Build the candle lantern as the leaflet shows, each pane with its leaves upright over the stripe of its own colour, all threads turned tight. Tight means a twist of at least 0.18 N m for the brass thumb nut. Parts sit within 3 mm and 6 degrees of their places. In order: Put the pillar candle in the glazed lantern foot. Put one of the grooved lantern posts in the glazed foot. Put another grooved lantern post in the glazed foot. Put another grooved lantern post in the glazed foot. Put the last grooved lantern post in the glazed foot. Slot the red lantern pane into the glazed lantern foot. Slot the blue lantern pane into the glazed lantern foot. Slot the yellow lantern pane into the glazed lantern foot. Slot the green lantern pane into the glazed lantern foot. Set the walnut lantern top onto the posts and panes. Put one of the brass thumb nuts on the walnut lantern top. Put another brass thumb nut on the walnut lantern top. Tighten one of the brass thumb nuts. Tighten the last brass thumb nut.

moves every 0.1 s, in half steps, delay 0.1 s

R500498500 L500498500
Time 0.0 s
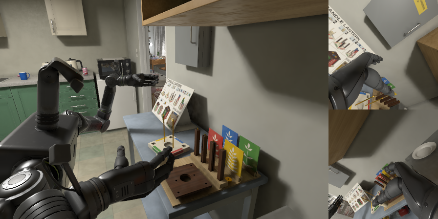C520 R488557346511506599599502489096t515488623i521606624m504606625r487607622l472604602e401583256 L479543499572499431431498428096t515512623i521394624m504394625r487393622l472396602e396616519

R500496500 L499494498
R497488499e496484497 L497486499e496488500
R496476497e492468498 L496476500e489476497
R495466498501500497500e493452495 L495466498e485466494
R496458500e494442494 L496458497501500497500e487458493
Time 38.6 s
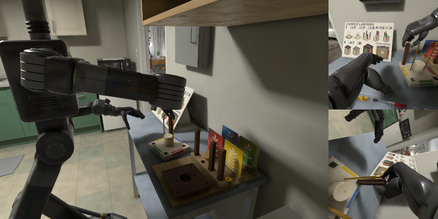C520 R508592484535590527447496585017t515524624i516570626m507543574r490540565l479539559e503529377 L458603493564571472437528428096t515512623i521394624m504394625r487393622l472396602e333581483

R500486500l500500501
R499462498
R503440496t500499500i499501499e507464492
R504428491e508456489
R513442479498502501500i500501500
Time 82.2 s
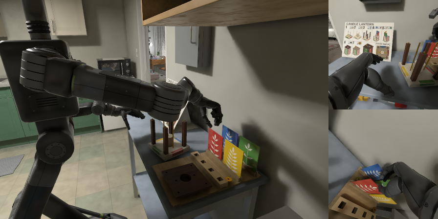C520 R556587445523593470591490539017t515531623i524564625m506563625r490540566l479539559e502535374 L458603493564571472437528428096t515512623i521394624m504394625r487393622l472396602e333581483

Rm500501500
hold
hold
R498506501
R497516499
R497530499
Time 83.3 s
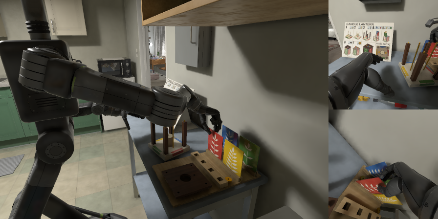C520 R556596445523592469591490539020t515529624i524564625m506564625r490540566l479539560e500539375 L458603493564571472437528428096t515512623i521394624m504394625r487393622l472396602e333581483

hold
hold
Rt500503500i500498500m500497500
Rt500505500i500496500m500495500
Rt500505500m500495500
Rt500505500i500496500m500495500
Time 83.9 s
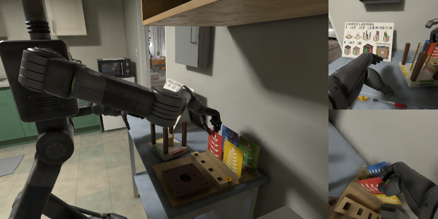C520 R556596445523592469591490539013t515533624i524561625m506561625r490540566l479539560e500539375 L458603493564571472437528428096t515512623i521394624m504394625r487393622l472396602e333581483

Rt500504500i500496500m500495500
Rt500504500i500496500m500495500
Rt500505500i500496500m500495500
Rt500505500i500495500m500495500
Rt500500499i500495500m500499500
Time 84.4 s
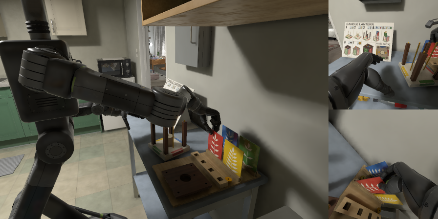C520 R556596445523592469591490539001t515538625i524555625m506554626r490540566l479539560e500539375 L458603493564571472437528428096t515512623i521394624m504394625r487393622l472396602e333581483

Rt500503499i500499500m500498499
Rt501510497i499498499m500496498r500500499l500500498
Rt501518494i498496497m499493496r500500497l501500497
Rt502520493i498493497m499491496
Rt502518493m499491495r500500497l501501497
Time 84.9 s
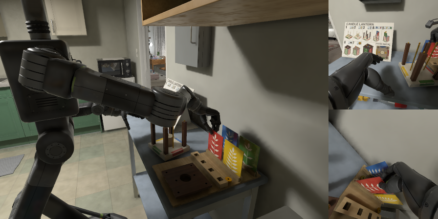C520 R556596445523592469591490539000t515540624i523554625m506554626r490540564l479539558e500539375 L458603493564571472437528428096t515512623i521394624m504394625r487393622l472396602e333581483

Rr500500497
Ri498492497m500490495l500500498
Rr500500497l500500498
hold
R500492500r500500497l500501498
R500482500
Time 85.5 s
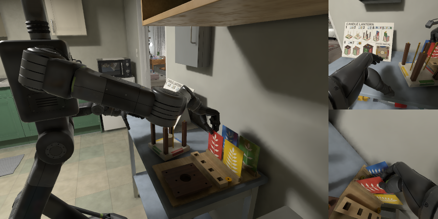C520 R556596445523592469591490539000t515541624i523554625m508553626r491540559l479540554e500539375 L458603493564571472437528428096t515512623i521394624m504394625r487393622l472396602e333581483

R500464500
R498442501m498490495r499501499l500501498e510466494
R498416501
R500394500
R497382499498498501500r500501499l500501499
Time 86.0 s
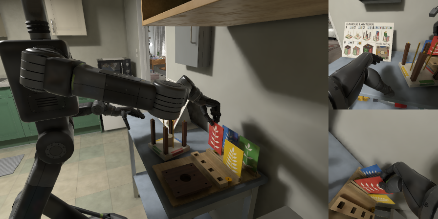C520 R556582445524592469591490539000t516541624i523554625m507553626r490541557l478541551e502533374 L458603493564571472437528428096t515512623i521394624m504394625r487393622l472396602e333581483

R493380499500494500500
R484392500500484500500e508448477
R472414499498472501500r500502499
R455438502498456501500
R441464501501440502500
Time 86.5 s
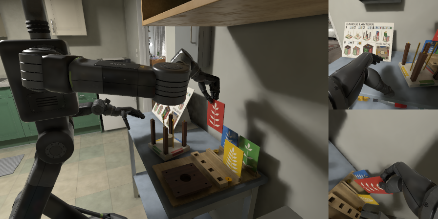C520 R552556445528592472585490552000t516541624i523554625m507553626r490542556l478542551e504521369 L458603493564571472437528428096t515512623i521394624m504394625r487393622l472396602e333581483

R431482500501428502500
R424494499501422502500
R422498500500420500500e482496423
R421500503501418502500
R422500504501418502500
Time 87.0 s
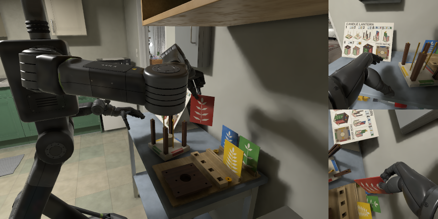C520 R534553446539592495535490593000t516541624i523554625m507553626r490543556l478542551e501520351 L458603493564571472437528428096t515512623i521394624m504394625r487393622l472396602e333581483

R424500503501418502500
R426500502501418502500
R429500503501422502500
R438500505501430502500
R449500503501440502500
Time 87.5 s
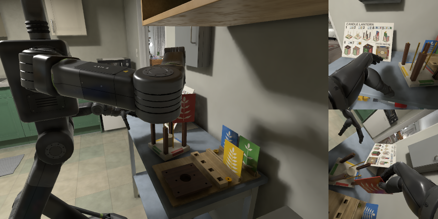C520 R515553448533592521467491594000t516541624i523554625m507553626r490543556l478542551e498520341 L458603493564571472437529428096t515512623i521394624m504394625r487393622l472396602e333581483

R461500504501454502500
R474500503501470502500
R486500503499484503500
hold
Rt501517494i499493497
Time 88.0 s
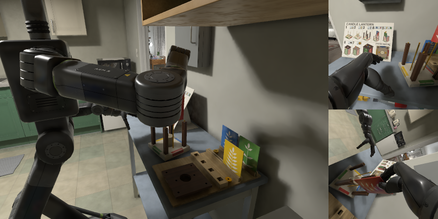C520 R507553449524592530441490580000t516541624i523554625m507553626r490543556l478542551e498523342 L458603493564571472437528428096t515512623i521394624m504394625r487393622l472396602e333581483

R500498500500500500500
hold
R500500500
R501502502499498498500
R503504501500496496500
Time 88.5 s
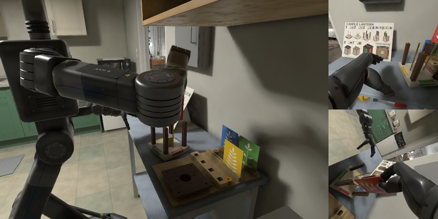C520 R507553449524592530440490580000t516541625i524554625m507553626r490543556l478542551e498523342 L458603493564571472437528428096t515512623i521394624m504394625r487393622l472396602e333581483

R503506501499494494500
R502506499499494494500
hold
hold
hold
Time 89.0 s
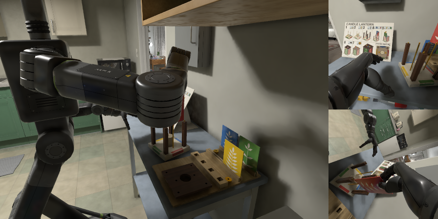C520 R507554448527591530437493577000t516541625i524554625m507553626r490543556l478542551e498523343 L458603493564571472437528428096t515512623i521394624m504394625r487393622l472396602e333581483

R499502503
R499504503502498499500
R498508501
R500508500
R500512500
R500514500
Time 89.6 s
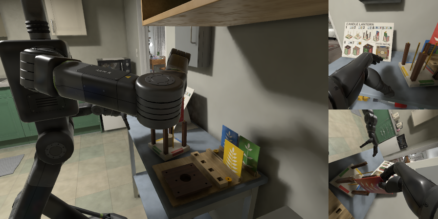C520 R507556449527591531436492577000t516541625i524554625m507553626r490543556l478542551e498524342 L458603493564571472437528428096t515512623i521394624m504394625r487393622l472396602e333581483

R500512500e499498498
R501508502
R501504502
hold
hold
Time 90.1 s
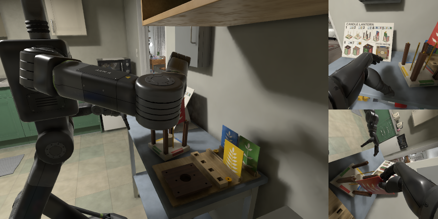C520 R507559449527591531436492577000t516541625i524554625m507553626r490543556l478542551e498525342 L458603493564571472437529428096t515512623i521394624m504394625r487393622l472396602e333581483

hold
R500494500
R500490500
R500482500
R498476501
R499478503
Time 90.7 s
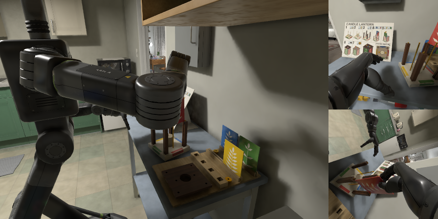C520 R507557449527591531436492577000t516541625i524554625m507553626r490543556l478542551e498524342 L458603493564571472437528428096t515512623i521394624m504394625r487393622l472396602e333581483

R501484502
R501492502
R500496500
hold
R500498500
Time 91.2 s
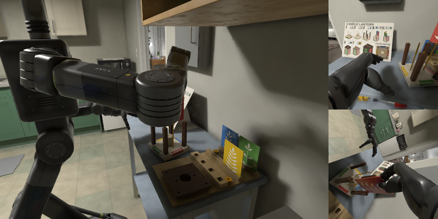C520 R507554449527591531436492577000t516541625i524554625m507553626r490543556l478542551e498523343 L458603493564571472437528428096t515512623i521394624m504394625r487393622l472396602e333581483

hold
hold
hold
hold
hold
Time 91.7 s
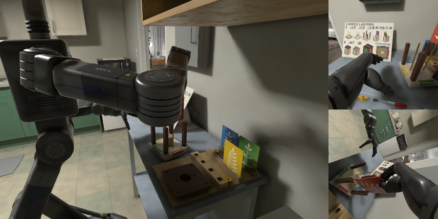C520 R507554449527591531436492577000t516541625i524554625m507553626r490543556l478542551e498523342 L458603493564571472437528428096t515512623i521394624m504394625r487393622l472396602e333581483

hold
hold
hold
hold
hold
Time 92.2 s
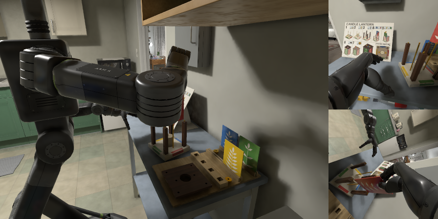C520 R507554449527591531436492577000t516541625i524554625m507553626r490543556l478542551e498523342 L458603493564571472437528428096t515512623i521394624m504394625r487393622l472396602e333581483

hold
R500500500497502499500
R501502502496502497500
R501502502
hold
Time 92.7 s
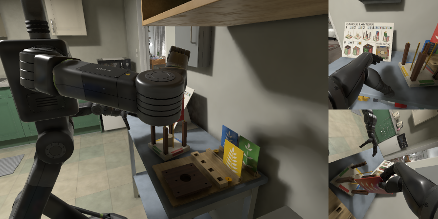C520 R507554449528591530437494577000t516541625i524554625m507553626r490543556l478542551e498522343 L458603493564571472437528428096t515512623i521394624m504394625r487393622l472396602e333581483

hold
R500502500
R499504498500498500500
R499508498
R500508500
R501512502
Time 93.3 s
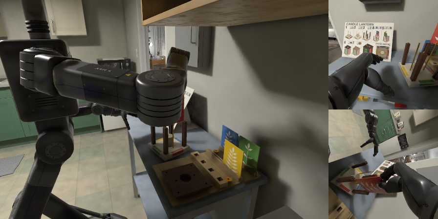C520 R507555448528591530436494577000t516541625i524554625m507553626r490543556l478542551e498523343 L458603493564571472437528428096t515512623i521394624m504394625r487393622l472396602e333581483

R501514502i499494498m498489494
R498512501
R498508501
Rm500491495
hold
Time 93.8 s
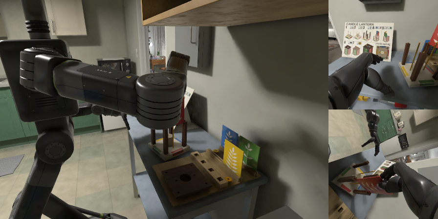C520 R507558448528591530436494577000t516541625i524555625m505553626r490543556l478542551e498524343 L458603493564571472437528428096t515512623i521394624m504394625r487393622l472396602e333581483

hold
hold
hold
R501504502499500503500
R501512502
R501524502498498501500
